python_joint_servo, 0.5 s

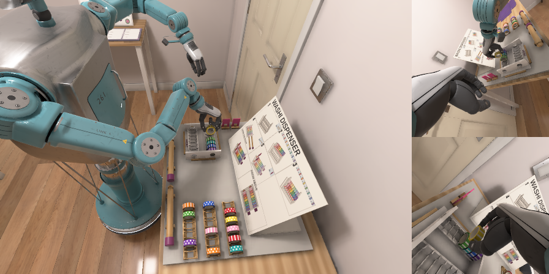R joints 59 -1 -74 83 12 -95 59, 500 35 105, 2 -25 -97, 99 11 -1, 22, tips 15 21 124, 16 71 125, 7 45 62. L joints 67 84 -70 125 81 -42 -9, 430 294 215, 17 3 -99, -66 75 -9, 16, tips 16 -31 124, 24 -62 125, 6 -62 125. Torso joints 346. Base. Camera 470 -543 760, 1 63 -78, 100 2 4
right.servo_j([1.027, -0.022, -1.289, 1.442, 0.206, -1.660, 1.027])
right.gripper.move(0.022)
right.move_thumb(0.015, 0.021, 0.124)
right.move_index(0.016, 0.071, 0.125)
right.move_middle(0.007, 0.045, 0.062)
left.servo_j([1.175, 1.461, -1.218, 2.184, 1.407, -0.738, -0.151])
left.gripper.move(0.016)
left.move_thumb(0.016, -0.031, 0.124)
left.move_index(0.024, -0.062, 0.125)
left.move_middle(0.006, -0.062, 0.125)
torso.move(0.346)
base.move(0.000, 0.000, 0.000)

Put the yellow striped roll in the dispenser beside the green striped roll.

right.servo_j([1.096, -0.050, -1.490, 1.303, 0.306, -1.524, 1.175])
right.gripper.move(0.006)
right.move_thumb(0.016, 0.034, 0.121)
right.move_index(0.017, 0.059, 0.122)
left.servo_j([1.172, 1.461, -1.220, 2.183, 1.407, -0.733, -0.153])
left.move_thumb(0.015, -0.031, 0.124)
left.move_index(0.024, -0.063, 0.125)
left.move_middle(0.006, -0.062, 0.126)
torso.move(0.347)
